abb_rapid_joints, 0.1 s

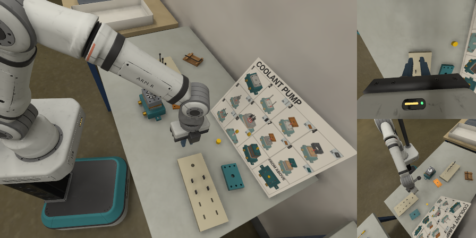R joints 8 29 96 0 55 66, 610 -74 121, 0 0 -100, 96 27 1, 18. Torso joints 485. Base. Camera 526 -362 693, 9 56 -83, 100 -8 5
MoveAbsJ [7.8,29.2,95.7,0.3,54.8,66.2], vmax, fine, tool0;
g_MoveTo 17.8;
Set_torso [484.9];
Set_base [0.0,0.0,0.0];

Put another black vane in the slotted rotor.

MoveAbsJ [12.6,34.5,88.2,-0.2,56.6,62.7], vmax, fine, tool0;
